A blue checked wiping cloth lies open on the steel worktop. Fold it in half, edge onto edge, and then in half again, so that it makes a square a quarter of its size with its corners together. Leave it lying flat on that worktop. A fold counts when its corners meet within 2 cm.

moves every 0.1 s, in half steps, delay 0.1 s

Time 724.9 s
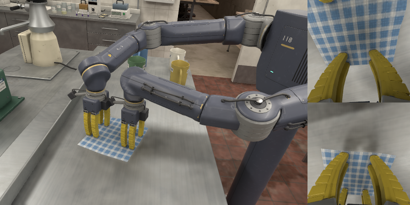C532 R458633410500600500534500594053e501559484 L492633398500600500534500594054e568572359

hold
hold
hold
R500502500 L500502500
R500506500500500500490 L500506500500498500490
R500506500500500500490 L500506500500498500490
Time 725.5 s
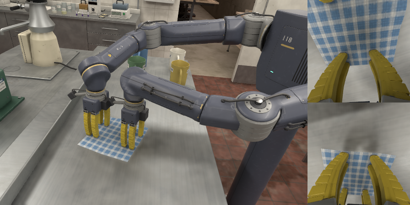C532 R458633411500600500534500594053e501559484 L492633398500600500534500594054e568572359

R500506500500500500490 L500508500500500500490
R500508500 L500508500500500500490
R500508500500500500490 L500508500500500500490
R500510500500500500490 L500510500500500500490
R500510500500500500490 L500510500500500500490
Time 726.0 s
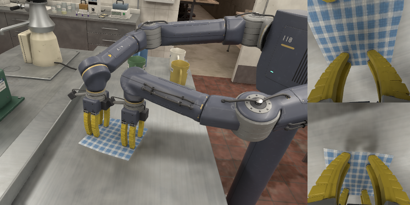C532 R458633410500600500534500594045e501559484 L492633398500600500534500594045e568572359

hold
R500510500500500500490 L499510498500500500490
R501508502500500500490 L499510498500500500490
R501508502500500500490 L499508498500500500490
R500506500 L500506500500500500490
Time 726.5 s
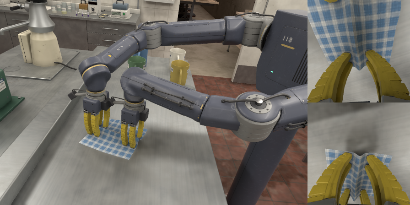C532 R458633410500600500534500594036e501559484 L492633398500600500534500594036e568572359

R500504500502500499490 L502506499500500500490
R500504500502500499490 L502504499499500498490
R500502500500500500490 L500502500499500498490
hold
R500502500500500500490 L500502500500500500490
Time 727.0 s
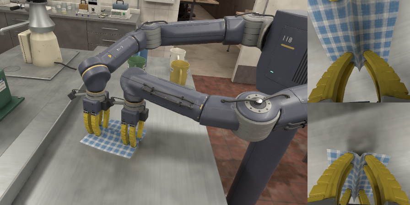C532 R458633411500600500534500594026e501559484 L492633398501600500534500594021e568572359

R500502500500500500490 L499502498500500500490
R500500500500500500491 L499500498500500500493
R500500500500500500494 L500500500500500500494
R500500500500500500495 L500500500500500500493
R500500500500500500495
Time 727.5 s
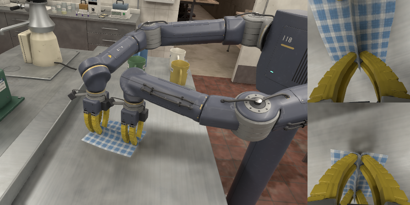C532 R458634411500600500534500594004e501559484 L492634398501600500534500594004e568572359

hold
R500500500
hold
R500498500 L500498500
R499494498 L499494498501500502500
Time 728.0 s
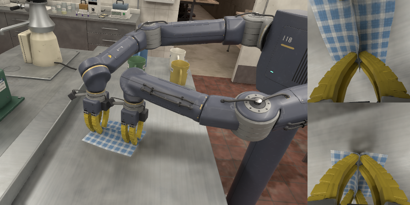C532 R458634411500600500534500594001e501560484 L492634398501600500534500594001e568572359

R499488496 L499488496
R498484494 L498484494
R497476492 L498476494
R497468491 L497468491
R496460489 L496460489
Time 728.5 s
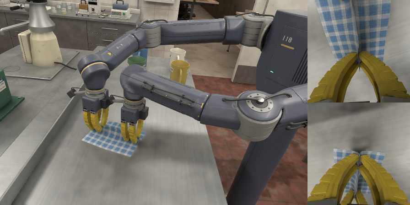C532 R458630410500600500534500594001e500558483 L492630397500600500534500594001e568570357

R496456489 L495454487
R495454487 L495454487
R495452487 L495454487
R496458489 L496460489
R496464489 L496462489
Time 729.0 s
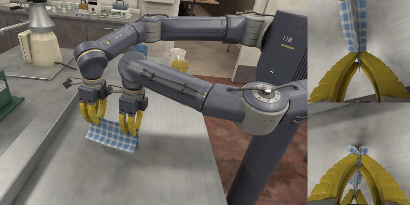C532 R457619406500600500534500594001e500551481 L490619394500600500534500594001e567563355

R497474491 L497472492
R498480494 L498480494
R499488498 L499490498
hold
hold
